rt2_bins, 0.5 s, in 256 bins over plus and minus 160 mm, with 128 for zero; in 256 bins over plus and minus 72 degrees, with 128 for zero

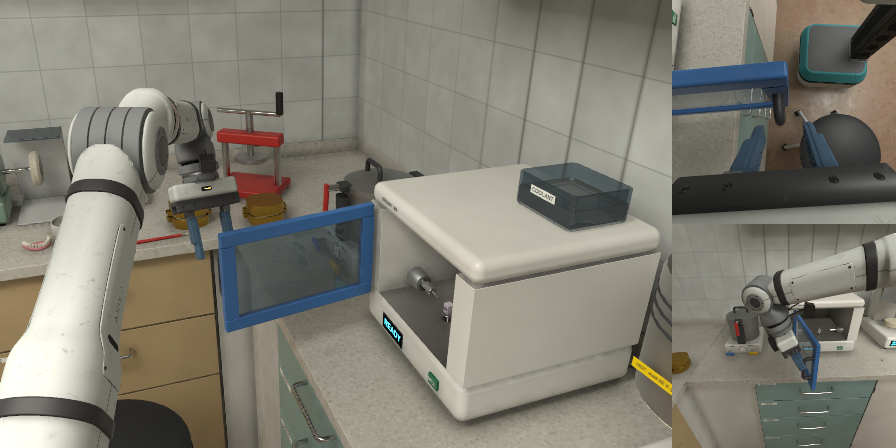R 314 560 214, 6 -41 -91, -99 -14 0, 44. Camera 158 -418 703, 33 85 -41, 93 -36 1

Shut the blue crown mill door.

0 133 116 103 128 128 128 154
